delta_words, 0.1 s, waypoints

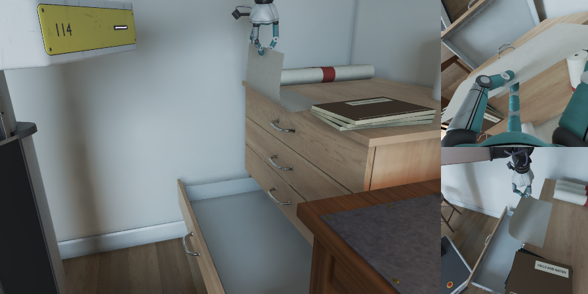R 141 89 1149, 3 98 20, 71 -17 68, 71, tips 0 -9 147, 97 56 127, -8 5 147. Camera 1100, -1 35 94, 100 2 0

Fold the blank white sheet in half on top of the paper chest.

R down 40 tipright 1 close 2t500501500m502499499
